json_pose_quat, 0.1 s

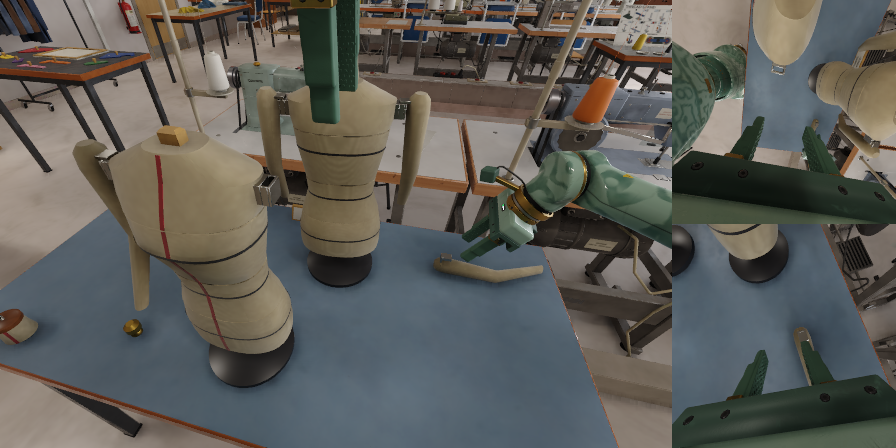R 610 -285 128, 18 43 -89, 93 -37 1, 47. L 451 -11 480, 6 -5 -100, 96 -29 7, 54. Base. Head -2 41. Camera 195 -3 558, 75 -2 -66, -3 -100 0
{"right": {"position": [0.610, -0.285, 0.128], "rotation": [0.131, -0.804, -0.545, -0.200], "gripper": 0.047}, "left": {"position": [0.451, -0.011, 0.480], "rotation": [0.037, 0.802, 0.596, 0.010], "gripper": 0.054}, "base": [0.000, 0.000, 0.000], "head": [-0.030, 0.720]}

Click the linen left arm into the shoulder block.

{"right": {"position": [0.632, -0.297, 0.086], "rotation": [0.140, -0.789, -0.565, -0.199]}, "left": {"rotation": [0.037, 0.802, 0.596, 0.009]}}
